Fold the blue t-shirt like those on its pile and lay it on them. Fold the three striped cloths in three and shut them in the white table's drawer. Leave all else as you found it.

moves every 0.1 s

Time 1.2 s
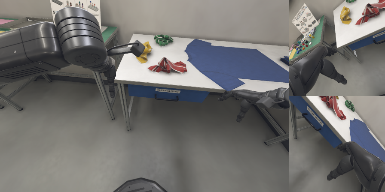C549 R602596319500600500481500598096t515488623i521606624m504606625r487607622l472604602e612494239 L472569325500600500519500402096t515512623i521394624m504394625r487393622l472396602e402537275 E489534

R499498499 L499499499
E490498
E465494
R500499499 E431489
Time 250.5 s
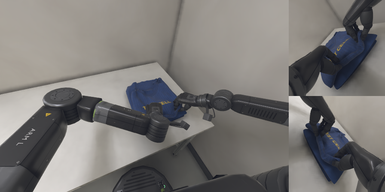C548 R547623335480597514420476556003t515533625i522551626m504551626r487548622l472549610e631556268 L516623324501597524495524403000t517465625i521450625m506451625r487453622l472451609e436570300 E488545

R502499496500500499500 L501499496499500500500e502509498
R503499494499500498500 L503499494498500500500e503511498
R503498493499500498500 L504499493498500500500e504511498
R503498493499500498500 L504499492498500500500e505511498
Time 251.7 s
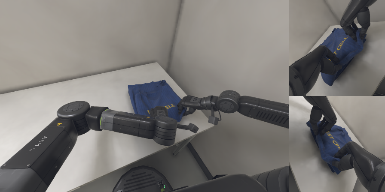C548 R551622329488599508419486557003t515532625i522551626m504551626r487548622l472549610e632555263 L521622316501599514495514401000t517465625i521450625m506451625r487453622l472451609e441583296 E488545

hold
R499499499 L499499499
hold
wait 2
R499501500 L501501496499500500500
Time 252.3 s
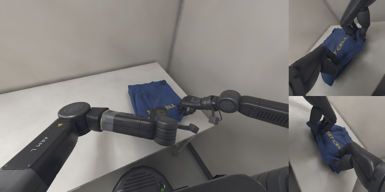C548 R552622328489599508419486557003t515532625i522551626m504551626r487548622l472549610e632555263 L521622316501599514495514401000t517465625i521450625m506451625r487453622l472451609e441583296 E488545

R499503500 L502503493498500500500
R499504499 L503504491497500500500
R499504499 L502504492497500500500
L501502495
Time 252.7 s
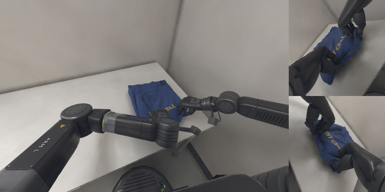C548 R552624328489599508419486557003t515532625i522551626m504551626r487548622l472549610e632555263 L523624313501599511494511401000t517465625i521450625m506451625r487453622l472451609e442585295 E488545

hold
hold
L499499499
hold
hold
R499500500
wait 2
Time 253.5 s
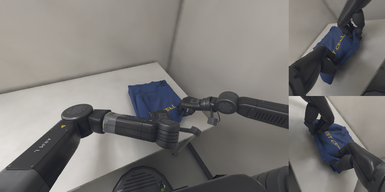C548 R552624328489599508419486557003t515532625i522551626m504551626r487548622l472549610e632555263 L523624313500599510494510401000t517465625i521450625m506451625r487453622l472451609e443585295 E488545

R499499500
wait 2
Rt504538483i497480491m501490495r501497498l500502500 Lt503467484i498519490m499508495r500498500l500498500
Rt502520492i499496497m500503498r500507500l498509501 Lt500484494i500504498m499495499r500492500l498491501
Rt500496499i499515501m500517500r499519501l498521501 Lt499507500i500484501m499478502r499475502l498481501
Rt500486499i499521500m501521500r500528501l499524500 Lt498518500i500478500m500476501r499476500l501476500
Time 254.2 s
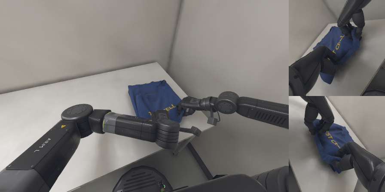C548 R552624329489599508419486557008t515534624i521556626m503558625r487557623l470559611e632555264 L523624313500599510494510401004t516463623i521445626m504442626r487442623l470441610e443585295 E488545

Rt500482500i499522499m501516499r501521499l502517499 Lt499521500i499479499m500483499r501484499
Rt500488500i500513499m500510500r501509498l502508499 Lt499512500i500487499m500492499r501493498l502491499
Rt500496500i500505499l502504499 Li500495500l501496499
Rm500502500 Lt500500501i500499500m500499500
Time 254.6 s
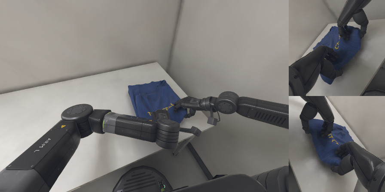C548 R552624329489599508419486557043t515517624i521576625m504575625r488576621l472576610e632555264 L523624312500599510494510401043t515483624i521424625m504425625r487425621l473423609e443585295 E488545

Rt500501500i500499500 Ll500499500
hold
Lt500499500
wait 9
R499496499500500499500 L499496499
R500492498 L499492498499500500500
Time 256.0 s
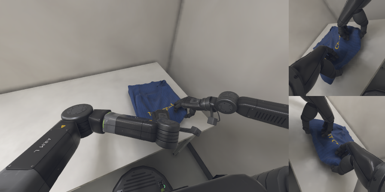C548 R552624328489599508419487557042t515518624i521575625m504575625r488576621l473578609e632555263 L523624312500599510495510401042t515482625i521425625m504425625r487424621l473422609e443585295 E488545

R500487497499500498500 L499487497498500500500
R500484498498500497500 L498484497498500500500
R500482505497500496500 L491483501497500500500e495490503
R500482513497500496500 L484483505497500500500e486482506
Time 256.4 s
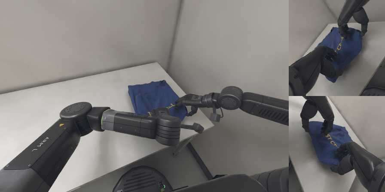C548 R552619328492600506419490557042t515518624i521575625m504575625r488576621l473578609e632555263 L522619312500600508494508400042t515482625i521425625m504425625r487424621l473422609e442583296 E488545

R498483520497501496500 L477483509497500500500e478471508
R497483524497501496500 L473483512496500500500e473466507
R497484526497501496500 L472484514496500500500e472474503
R496486527498501497500 L474486516497500500500e474485499
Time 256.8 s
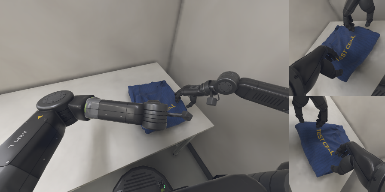C548 R552611338499600501419498559042t515518624i521575625m504575625r488576621l473578609e629554273 L511612316500600502495502400042t515482625i521425625m504425625r487424621l473422609e430571299 E488545

R493491530 L476491523498501500500
R489494535e485494531 L478495530
R487498536500501500500 L479498533500501500500
R487497537 L479498534500501500500
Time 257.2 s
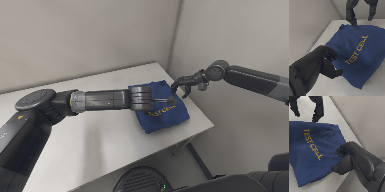C548 R549609353500600500420500559042t515518624i521575625m504575625r488576621l473578609e623552285 L502609328500600500493500400042t515482625i521425625m504425625r487424621l473422609e421568297 E488545

R487498535501501500500 L479498533
R486498535 L479497532501501500500
R487498535501501499500 L479497532501502500500
R487497536 L479498533
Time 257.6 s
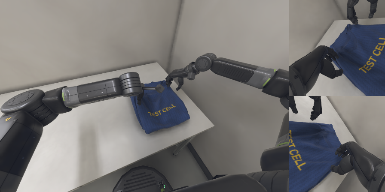C548 R544609366500600500420500560042t515518624i521575625m504575625r488576621l473578609e614552297 L494609341500600500492500400042t515482625i521425625m504425625r487424621l473422609e415568295 E488545

R487497536501501500500e475498525 L478498533
R487498534 L480498532500501500500
R489497528501501500500 L483498525
R492498519 L488498518501501500500
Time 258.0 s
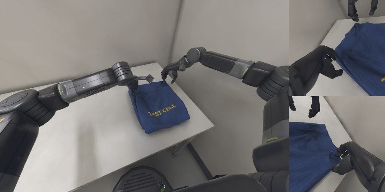C548 R538608383500600500421500561042t515518624i521575625m504575625r488576621l473578609e604552307 L485609356500600499490499401042t515482625i521425625m504425625r487424621l473422609e413567294 E488545

R496498509 L494498508
R499498502 L498498501
hold
hold
